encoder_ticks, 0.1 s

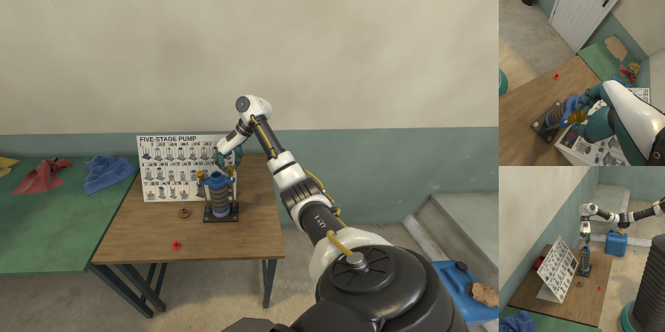R joints 42 36 78 69 -107 -59, 520 -383 267, 0 1 -100, 40 92 1, 20, tips 15 30 124, 24 64 125, 6 65 125, -10 43 56, -22 42 51. Torso joints 444. Base. Head -42 41. Camera 58 -62 756, 56 -50 -65, -67 -75 0
2524,2459,2938,2830,835,1382,20,15,30,124,24,64,125,6,65,125,-10,43,56,-22,42,51,444,0,0,2048,1574,2510

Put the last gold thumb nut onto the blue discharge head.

2529,2457,2932,2824,833,1374,5,16,43,120,23,56,123,6,59,123,-10,44,56,-21,42,51,444,0,0,2048,1574,2510
